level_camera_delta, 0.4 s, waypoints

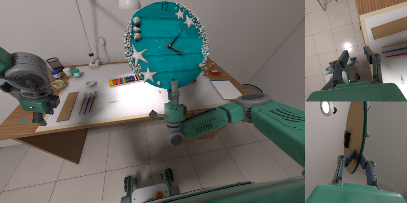R 72 219 284, -8 -88 46, 15 -47 -87, 6. L -417 340 222, -45 89 -6, -14 0 99, 42. Base. Head -10 48. Camera 497, 0 74 67, 100 -1 0

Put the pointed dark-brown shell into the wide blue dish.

R501500500501500500494 L501499500500500500500 B515384499
